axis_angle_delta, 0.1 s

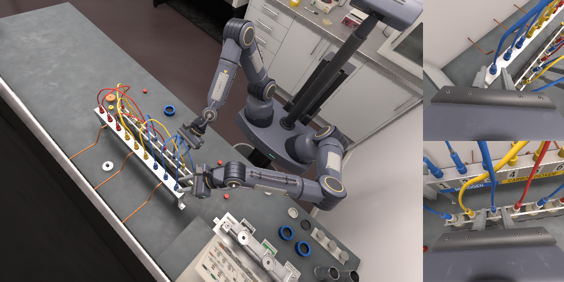R 569 -238 124, 71 -3 -71, -5 -100 -1, 32. L 670 -104 184, 47 -54 -70, -75 -66 0, 32. Base. Camera 892 67 956, -49 -25 -84, -68 71 18

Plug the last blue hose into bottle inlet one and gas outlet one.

right position: -2.2 0.0 1.9
left position: -1.1 1.4 1.5; rotation: 0.14 0.95 -0.28 0.1
base: 0.0 0.0 0.0
